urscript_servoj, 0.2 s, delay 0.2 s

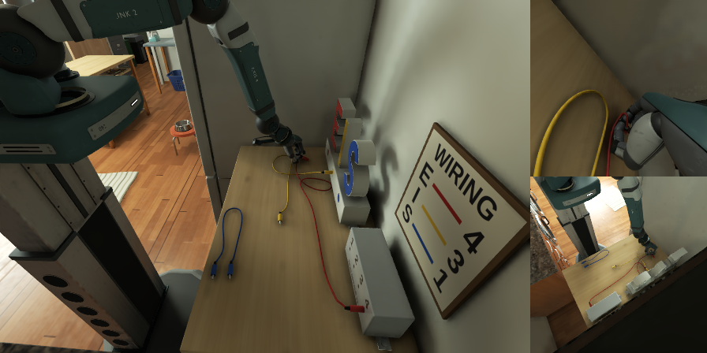R joints -32 75 87 -25 -37, 585 320 3, 35 -20 -91, 49 87 -1, 0, tips 16 43 107, 19 51 108, 7 45 63. Torso joints 869. Base. Camera 503 -454 541, -5 78 -62, 100 5 -3
servoj([-0.5606, 1.3043, 1.5220, -0.4317, -0.6375])
rq_move(255)
set_thumb([0.016, 0.043, 0.107])
set_index([0.019, 0.051, 0.108])
set_middle([0.007, 0.045, 0.063])
set_torso([0.869])
set_base([0.000, 0.000, 0.0000])

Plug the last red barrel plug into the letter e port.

rq_move(199)
set_thumb([0.016, 0.023, 0.106])
set_index([0.016, 0.074, 0.108])
set_middle([0.007, 0.044, 0.073])
set_base([0.000, 0.000, -0.0001])
